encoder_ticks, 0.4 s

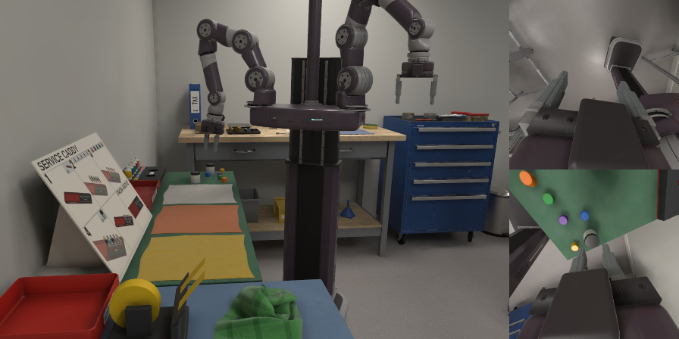R joints 89 24 36 132 -3 -21 -100, 70 -414 115, 2 -14 -99, 25 -96 14, 31. L joints 56 -10 18 122 0 50 -57, 201 403 355, 0 1 -100, -1 -100 -1, 94. Torso joints 842. Base. Camera 1664 392 431, -91 -34 -22, -35 94 1
3056,2323,2462,3555,2013,1805,910,31,2690,1930,2250,3441,2043,2617,1403,94,842,0,0,2048

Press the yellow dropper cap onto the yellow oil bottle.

3148,2358,2479,3533,2016,1862,678,31,2690,1929,2250,3441,2043,2617,1403,94,842,0,0,2048
